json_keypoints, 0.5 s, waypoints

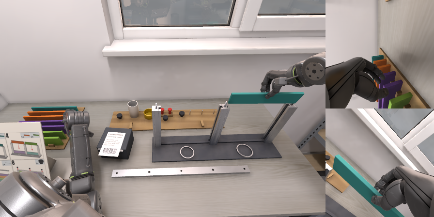R 687 -21 283, 14 5 -99, 83 55 14, 4, tips 13 26 104, 20 44 105, 4 42 104, -9 36 47, -18 35 42. L 310 676 68, -42 62 -66, -83 -56 0, 18, tips 12 -24 105, 20 -55 105, 6 -54 105, -9 -34 56, -18 -33 50. Base. Head 32 41. Camera 125 46 604, 63 40 -66, 53 -85 0
{"right": {"points": [670.1, -26.0, 401.8, 676.6, -27.2, 281.4, 696.6, -13.9, 284.8], "thumb": [12.7, 26.0, 104.1], "index": [19.8, 43.5, 104.8], "middle": [3.5, 42.2, 103.8], "ring": [-8.7, 36.1, 46.6], "little": [-18.4, 35.0, 42.3]}, "left": {"points": [360.6, 600.8, 147.0, 294.6, 665.0, 67.8, 325.9, 686.2, 67.9], "thumb": [12.2, -24.1, 104.6], "index": [20.0, -54.6, 105.2], "middle": [5.6, -54.4, 105.1], "ring": [-8.7, -34.2, 55.5], "little": [-18.2, -33.1, 50.0]}, "base": [0.0, 0.0, 0.000], "head": [0.560, 0.723]}

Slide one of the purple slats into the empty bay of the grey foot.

{"right": {"points": [675.1, -25.6, 403.1, 679.1, -25.0, 282.8, 694.5, -12.4, 285.0], "thumb": [13.8, 40.4, 99.0], "index": [18.7, 37.4, 102.1], "middle": [4.1, 34.3, 98.9], "ring": [-8.8, 36.3, 46.3], "little": [-18.1, 35.0, 42.4]}, "left": {"points": [359.1, 603.4, 144.9, 293.1, 667.6, 65.6, 324.4, 688.8, 65.7], "thumb": [12.2, -23.9, 104.7], "middle": [5.5, -55.1, 105.1], "little": [-17.8, -33.2, 49.8]}, "base": [0.0, -0.1, 0.000]}
